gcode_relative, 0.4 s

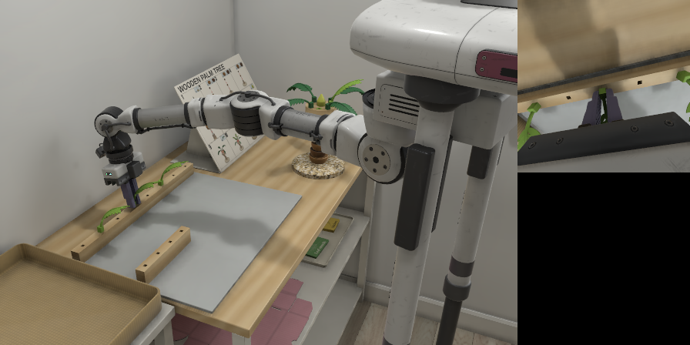R 880 158 60, -16 -4 -99, 26 -97 0, 11. Base. Camera -159 865 774, 57 -68 -46, -76 -64 -1

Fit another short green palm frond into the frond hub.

G91 G1 X0.7 Y-0.3 Z15.3 A0.0 B0.0 C0.0 S0.0
